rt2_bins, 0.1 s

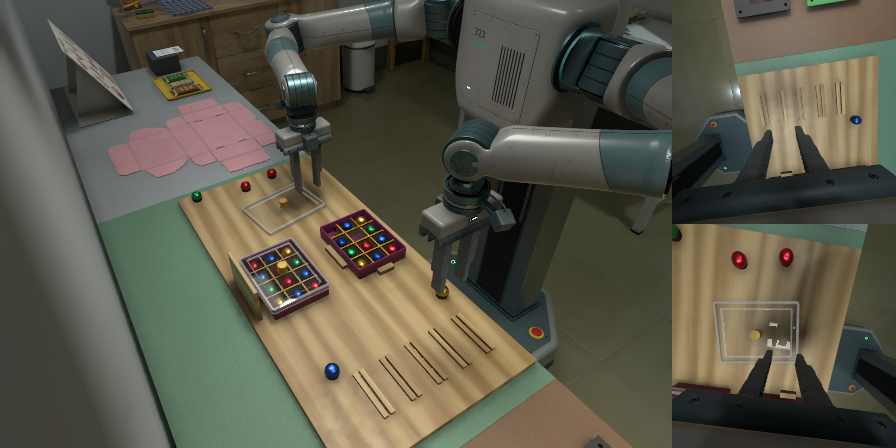R 518 -204 88, 0 0 -100, -100 0 0, 42. L 511 307 183, 0 0 -100, 100 0 0, 41. Base. Camera 965 698 791, -39 -66 -64, -85 53 -3

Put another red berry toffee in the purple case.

0 131 110 128 128 128 128 171 128 128 128 128 128 128 172 128 128 128
